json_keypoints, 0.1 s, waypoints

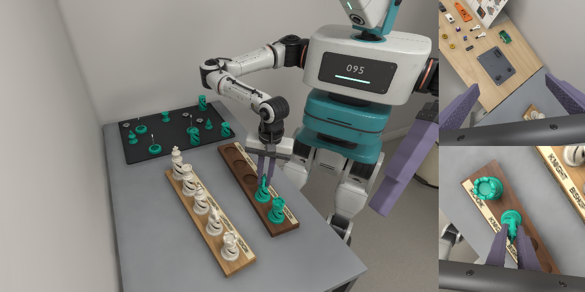R 438 -132 898, 0 -1 -100, 26 -96 1, 16. L 700 186 1221, 55 -14 -82, 38 -84 40, 128. Camera 1008 80 1506, -65 -44 -62, -55 84 -1
{"right": {"points": [438.3, -130.5, 1018.3, 433.6, -114.0, 898.2, 443.1, -149.1, 898.5]}, "left": {"points": [633.7, 203.5, 1319.8, 727.9, 124.4, 1251.0, 672.2, 248.0, 1191.7]}}

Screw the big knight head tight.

{"right": {"points": [439.7, -131.6, 1014.1, 442.5, -121.9, 894.1, 437.4, -141.2, 894.1]}, "left": {"points": [635.5, 203.7, 1319.1, 729.6, 124.6, 1250.2, 673.7, 248.1, 1190.9]}}
